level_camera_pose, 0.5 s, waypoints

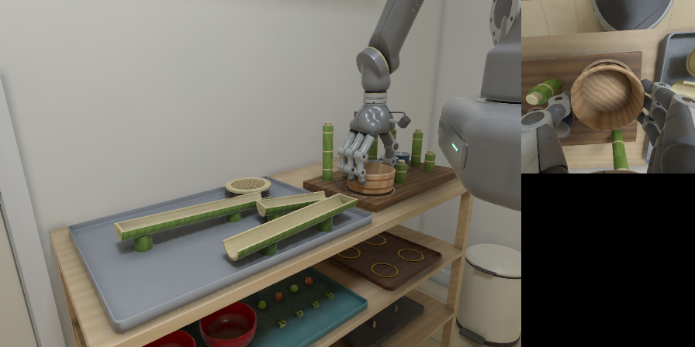R 287 270 904, -1 100 -1, -87 -2 -50, 115, tips 0 -71 176, 30 61 178, 0 67 178, -30 61 178. Base. Camera 355, -1 29 96, 100 4 0
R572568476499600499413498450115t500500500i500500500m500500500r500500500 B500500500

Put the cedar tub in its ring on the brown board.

R572570476499600499413498450100t500516501i500492500m500485501r500492500
